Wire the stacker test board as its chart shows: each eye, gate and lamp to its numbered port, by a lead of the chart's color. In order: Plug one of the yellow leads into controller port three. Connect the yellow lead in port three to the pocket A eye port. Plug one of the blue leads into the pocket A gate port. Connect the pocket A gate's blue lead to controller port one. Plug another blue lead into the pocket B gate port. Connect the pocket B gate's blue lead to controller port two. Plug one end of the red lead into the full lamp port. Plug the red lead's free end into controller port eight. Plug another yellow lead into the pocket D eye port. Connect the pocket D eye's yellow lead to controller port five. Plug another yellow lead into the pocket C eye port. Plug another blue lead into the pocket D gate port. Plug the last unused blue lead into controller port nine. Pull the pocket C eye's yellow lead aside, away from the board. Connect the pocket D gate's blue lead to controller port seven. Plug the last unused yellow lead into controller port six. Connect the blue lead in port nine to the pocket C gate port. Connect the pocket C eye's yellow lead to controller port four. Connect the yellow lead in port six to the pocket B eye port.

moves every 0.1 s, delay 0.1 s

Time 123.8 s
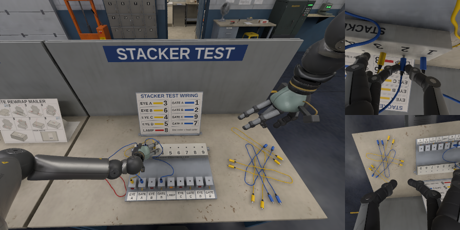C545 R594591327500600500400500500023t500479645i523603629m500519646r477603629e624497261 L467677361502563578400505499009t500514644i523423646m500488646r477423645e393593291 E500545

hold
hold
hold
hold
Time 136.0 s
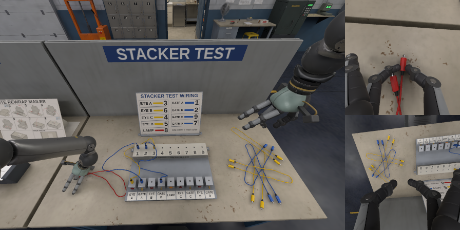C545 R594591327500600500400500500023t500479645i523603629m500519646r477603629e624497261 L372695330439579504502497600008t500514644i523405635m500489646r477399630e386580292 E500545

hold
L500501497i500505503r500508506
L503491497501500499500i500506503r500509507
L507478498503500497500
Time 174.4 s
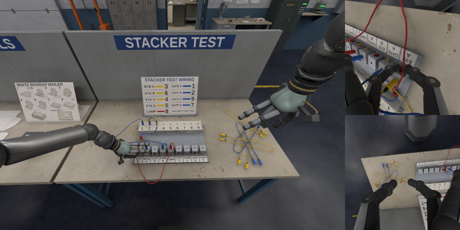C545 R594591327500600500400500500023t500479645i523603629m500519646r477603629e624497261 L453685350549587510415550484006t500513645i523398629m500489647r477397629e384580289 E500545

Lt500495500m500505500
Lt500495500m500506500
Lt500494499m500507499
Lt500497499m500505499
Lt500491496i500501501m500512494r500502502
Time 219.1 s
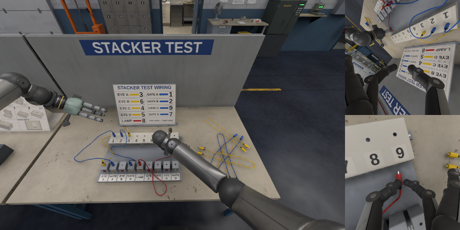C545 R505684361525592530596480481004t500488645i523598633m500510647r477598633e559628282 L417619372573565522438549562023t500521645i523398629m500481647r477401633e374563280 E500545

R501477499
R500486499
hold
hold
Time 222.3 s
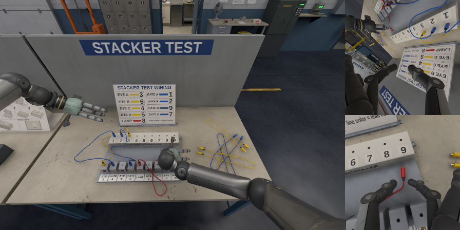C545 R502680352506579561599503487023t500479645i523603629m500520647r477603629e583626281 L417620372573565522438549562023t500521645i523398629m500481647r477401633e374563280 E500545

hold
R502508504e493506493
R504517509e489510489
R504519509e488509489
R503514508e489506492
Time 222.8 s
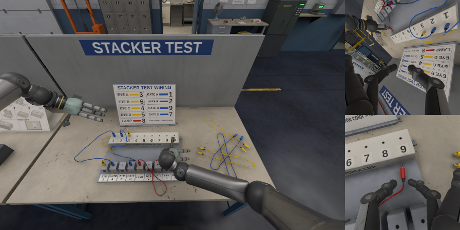C545 R503684355505579561599503487023t500479645i523603629m500520647r477603629e581628279 L417619372573565522438549562023t500521645i523398629m500481647r477401633e374563280 E500545

R502512507
R503511506
R502506504
hold
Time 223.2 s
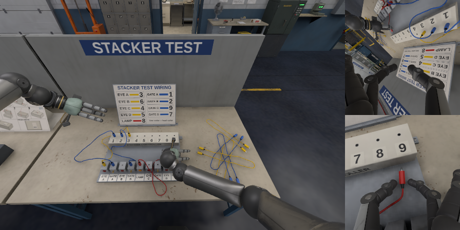C545 R503690359505579561599504487022t500479645i523603629m500519646r477603629e577630277 L417620372573565522438549562023t500521645i523398629m500481647r477401633e374563280 E500545

hold
hold
hold
Rm500502501
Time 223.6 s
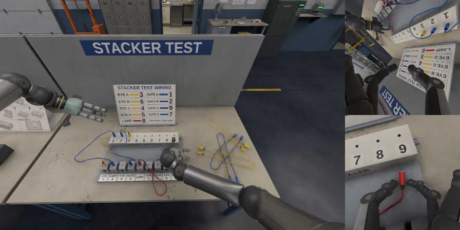C545 R503690359505579562599504487022t500479645i523603629m500519646r477603629e577630277 L417620372573565522438549562023t500521645i523398629m500481647r477401633e374563281 E500545

hold
Rm500502502
Rt500501500m500501501
R502503499t500504500m500497501
Rm500496501
Rt500504500
Rt500504500m500496500
Rt500504500m500496500
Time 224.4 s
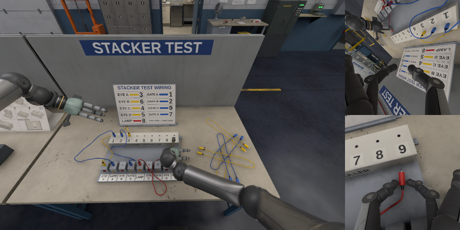C545 R503690359506579562599503487017t500482645i523603629m500516646r477603629e577630277 L417620372573565522438549562023t500521645i523398629m500481647r477401633e374563281 E500545

Rt500504500m500496500
Rt500504500m500496500
Rt500504500m500499500
Rt500502499m500496499r500499501
Rt500508496i500496504m500486494r500497503
Rt500514493i500494505m500477489r500494505
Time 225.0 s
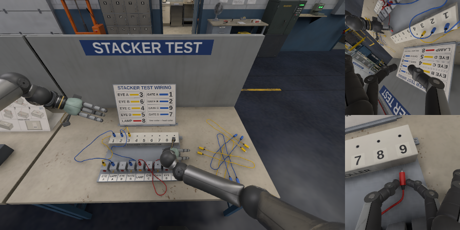C545 R503690359505579562599504487012t500485645i523603629m500514646r477603629e577630277 L417620372573565522438549562023t500521645i523398629m500481647r477401633e374563281 E500545

Rt500516492i500494505m500477488r500492506
Rt500516493i500494505m500478489r500493505
Ri500494505r500494505
Ri500493505r500493504
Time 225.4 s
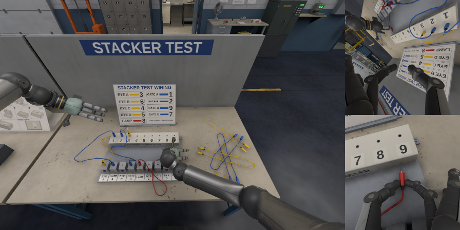C545 R503690359505579562599504487008t500486644i523597634m500512645r477595635e577630277 L417620372573565522438549562023t500521645i523398629m500481647r477401633e374563280 E500545

Ri500493505r500493504
R502502497r500493504
R502499492i500495503r500493504
R501496486r500493504
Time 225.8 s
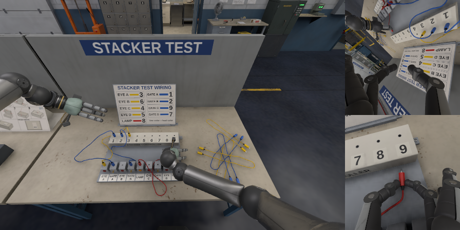C545 R503690359505579562599504487008t500486644i523590640m500512645r477587640e577630277 L417620372573565522438549562023t500521645i523398629m500481647r477401633e374563280 E500545

R499494483r500493504
R498494483t500510496i500497502m500485494r500494503e500502497
R499494483t500506498i500496502m500492497r500495502 L501498498
R498493485500499499500i500497501m500491497r500497501
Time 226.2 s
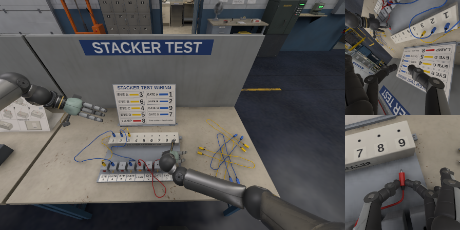C545 R502688353505579561599504487008t500486644i523586642m500512645r477580644e579630276 L417619372573565522438549562023t500521645i523398629m500481647r477401633e374563280 E500545

R499485493500496496500i500499500
R499479500500492493500i500498501
R499479503500489490500i500496502m500490496
R500484502500487489500
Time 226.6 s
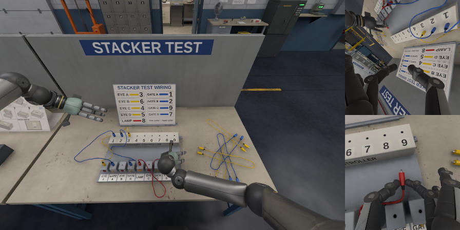C545 R502683349506578562600498493009t500486644i523583643m500513646r477577645e581628279 L417619372573565522438549562023t500521645i523398629m500481647r477401633e374563280 E500545

R500486502500486488500
R500488502499487488500
R499488503499487487500
R499489503499486487500
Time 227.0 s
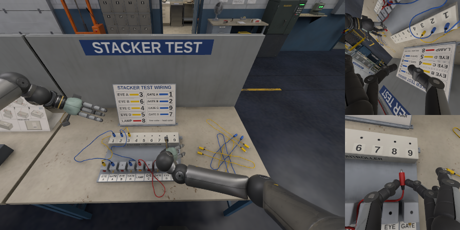C545 R501676351508577563596477515009t500486644i523579645m500513646r477577645e582624285 L417619372573565522438549562023t500521645i523398629m500481647r477401633e374563280 E500545

R499488504500486487500
R500489504500487488500
R500488504499487488500
R500489503499487488500
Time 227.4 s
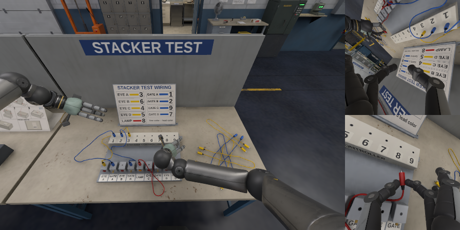C545 R501672353510576565586461532009t500486644i523579645m500513646r477577645e582622288 L417619372573565522438549562023t500521645i523398629m500481647r477401633e374563280 E500545

R499489504499487487500
R499489505499487487500
R499489504499487487500
R500489504499487487500
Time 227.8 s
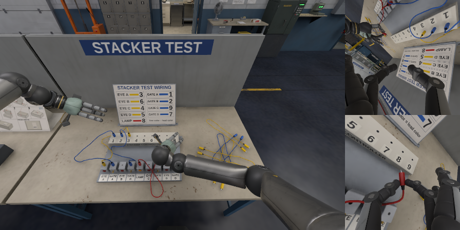C545 R500667355512574566569446548009t500486644i523579645m500513646r477577645e581620290 L417619372573565522438549562023t500521645i523398629m500481647r477401633e374563280 E500545

R500489504499487487500
R499489504499487487500
R499488505498487487500
R499489505498488487500
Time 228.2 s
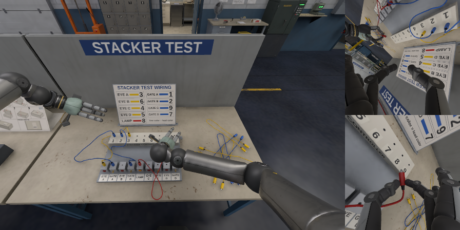C545 R500663357513572568546435561009t500486644i523579645m500513646r477577645e580618292 L417619372573565522438549562023t500521645i523398629m500481647r477401633e374563280 E500545

R499490505499488487500
R500490505499487487500
R500490506498487487500
R499490507498488486500
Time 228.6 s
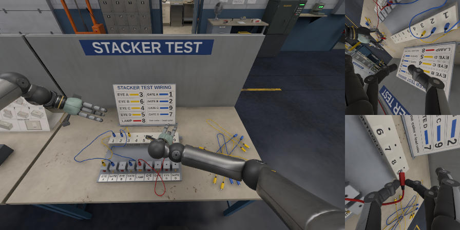C545 R499658360515571569516429569009t500486644i523579645m500513646r477577645e578617294 L417619372573565522438549562023t500521645i523398629m500481647r477401633e374563280 E500545

R499491508498488486500
R498493508498488487500
R499494508498488487500
R499494509499488486500
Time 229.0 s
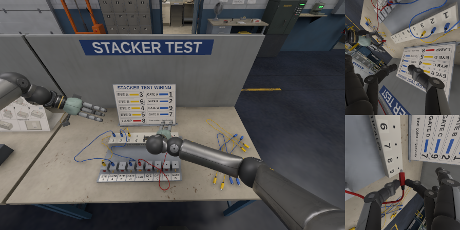C545 R498655364517569570489431571009t500486644i523579645m500513646r477577645e575616296 L417619372573565522438549562023t500521645i523398629m500481647r477401633e374563280 E500545

R498495510498488486500
R498497510498488486500
R499498509498488487500
R498497510498488487500
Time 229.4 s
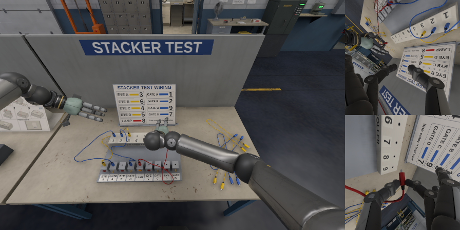C545 R497653369519567571464437569009t500486644i523579645m500513646r477577645e573614298 L417619372573565522438549562023t500521645i523398629m500481647r477401633e374563280 E500545

R498498510497488486500
R499499510497489486500
R499500510498489486500
R498500510498488486500
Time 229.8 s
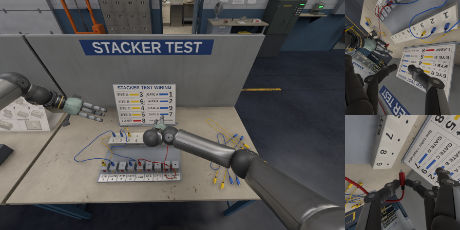C545 R496653374521566572440450563009t500486644i523579645m500513646r477577645e569611301 L417619372573565522438549562023t500521645i523398629m500481647r477401633e374563280 E500545

R499501510497488486500
R499502510497489486500
R498504508497489486500e485486510
R499505508497489486500e486486509
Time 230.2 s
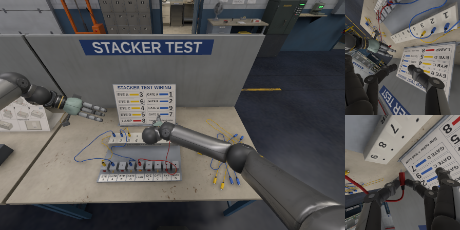C545 R495654379522563574419470550009t500486644i523579645m500513646r477577645e564605305 L417619371573565522438549562023t500521645i523398629m500481647r477401633e374562280 E500545

R499507507497489486500t500508497i500499500m500488495r500501500
R500510505497489486500t500507498m500490496
R500515504497490487500
R500521502498491488500
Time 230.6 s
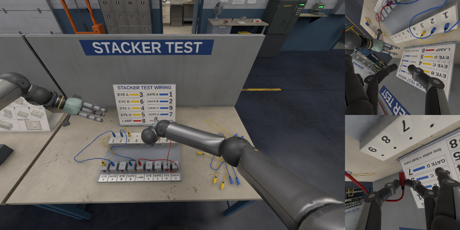C545 R494659382524561575408491537009t500486644i523577645m500513646r477578645e559601308 L417619371573565522438549562023t500521645i523398629m500481647r477401633e374563280 E500545

R501522501499495493500m500489496
R501520499499498498500
R502512499
hold
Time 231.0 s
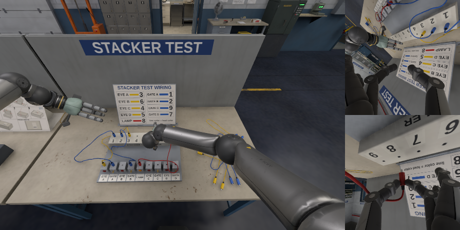C545 R494667383525560576405500531009t500486645i523578645m500513646r477578645e556600308 L417619371573565522438549562023t500521645i523398629m500481647r477401633e374563280 E500545

hold
hold
hold
R502506498500500501500
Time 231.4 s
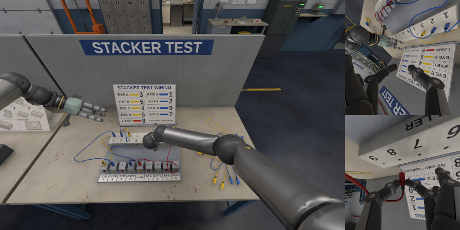C545 R494669383525561576405500531009t500486645i523578645m500513646r477578645e556600308 L417619371573565522438549562023t500521645i523398629m500481647r477401633e374563280 E500545

R504513497499500502500
R504513497
R503509498
R501506498
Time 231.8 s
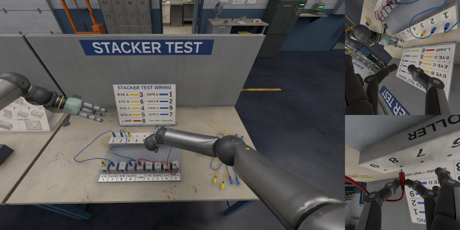C545 R495674383524562575405499531009t500486645i523578645m500513646r477578645e556601307 L417619371573565522438549562023t500521645i523398629m500481647r477401633e374563280 E500545

R501505498
hold
hold
R501500499t500508497m500487495
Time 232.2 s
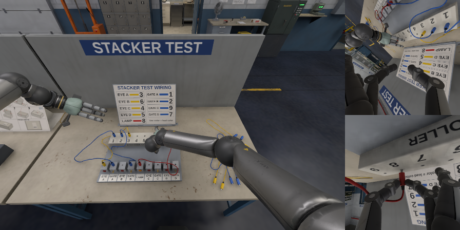C545 R495675383524562575405499531009t500486645i523578645m500513646r477578645e556602307 L417619371573565522438549562023t500521645i523398629m500481647r477401633e374563280 E500545

Rt500507498m500490496
Rt500508497m500487495
Rt500510496m500485494
Rt500512495m500482492
Rt500513494m500480491
Rt500517492i500501500m500475487
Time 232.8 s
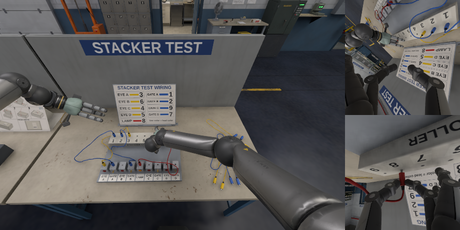C545 R495675383524562575405499531008t500486644i523578645m500512646r477578645e555602307 L417619372573565522438549562023t500521645i523398629m500481647r477401633e374563280 E500545

R501501499t500523488m500467480
R501503498m500466479
R501504498t500523488i500499500
R502505499
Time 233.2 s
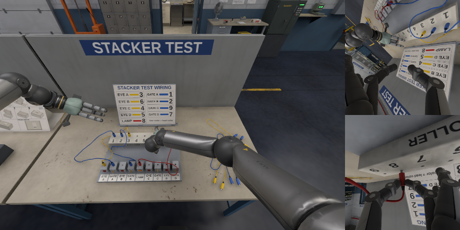C545 R495676383524562575405499531007t500488644i523579645m500512646r477578645e555602307 L417619372573565522438549562023t500521645i523398629m500481647r477401633e374563280 E500545

R502506500
R502508500
R503510500
R503512500
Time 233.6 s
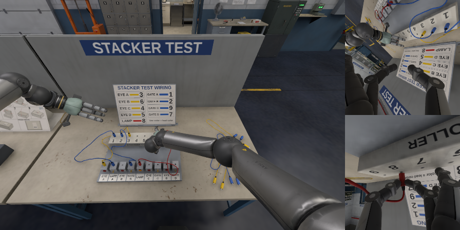C545 R494677383524561575405499531006t500488644i523577645m500512646r477578645e554602307 L417619372573565522438549562023t500521645i523398629m500481647r477401633e374563281 E500545

hold
R502508501
hold
hold
